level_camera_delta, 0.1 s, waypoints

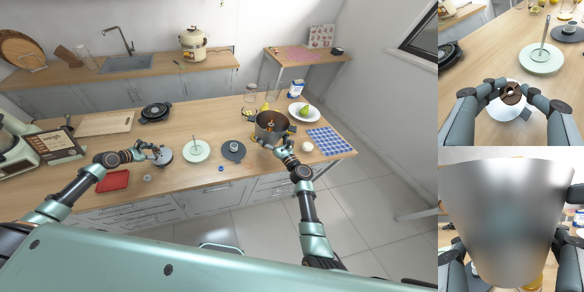R 255 536 491, -32 0 95, 95 0 32, 126, tips 0 -75 145, 12 69 147, -12 66 147. L -334 621 456, 40 62 67, 75 19 -63, 27, tips 0 24 146, 12 -15 145, -12 -26 147. Base. Head 8 52. Camera 763, 0 79 61, 100 0 0

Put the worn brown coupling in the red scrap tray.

R499498500499499500485t500544506i500454503m500468503 L452516483501499499485t500494499i500500500m500511497 B500500501 E497499
